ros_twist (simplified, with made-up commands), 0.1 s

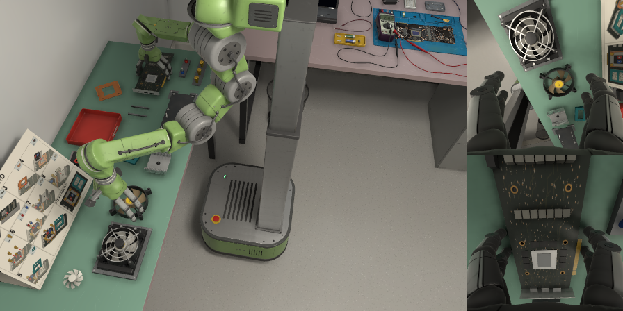R 485 -262 17, 0 0 -100, -100 0 0, 124, tips 18 -70 147, 18 70 147, -18 70 147, -18 -70 147. L 356 473 176, 1 0 -100, 93 -36 1, 126, tips 18 74 147, 18 -74 147, -18 -74 147, -18 74 147. Base. Camera -107 1013 1295, 10 -57 -82, -98 -18 0

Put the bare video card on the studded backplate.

right_twist: {linear: {x: 0.000, y: 0.000, z: 0.000}, angular: {x: 0.00, y: 0.00, z: 0.00}}
right_gripper: {position: 0.104}
right_thumb: {thumb_x: 0.000, thumb_y: 0.019, thumb_z: 0.001}
right_index: {index_x: 0.000, index_y: -0.020, index_z: 0.002}
right_middle: {middle_x: 0.000, middle_y: -0.020, middle_z: 0.002}
right_ring: {ring_x: 0.000, ring_y: 0.020, ring_z: 0.002}
left_twist: {linear: {x: 0.000, y: 0.000, z: 0.000}, angular: {x: 0.00, y: 0.00, z: 0.00}}
left_gripper: {position: 0.126}
left_thumb: {thumb_x: 0.000, thumb_y: 0.000, thumb_z: 0.000}
left_index: {index_x: 0.000, index_y: 0.000, index_z: 0.000}
left_middle: {middle_x: 0.000, middle_y: 0.000, middle_z: 0.000}
left_ring: {ring_x: 0.000, ring_y: 0.000, ring_z: 0.000}
cmd_vel: {linear: {x: 0.000, y: 0.000}, angular: {z: 0.00}}
